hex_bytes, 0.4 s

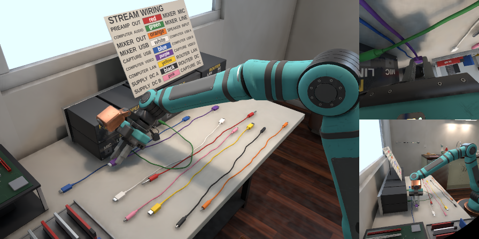R -209 637 717, -56 64 -52, 68 -1 -74, 20. Camera 677, 0 56 83, 100 0 0

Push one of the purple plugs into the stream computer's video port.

9DC7DB3F5A8F7F1A15FFF
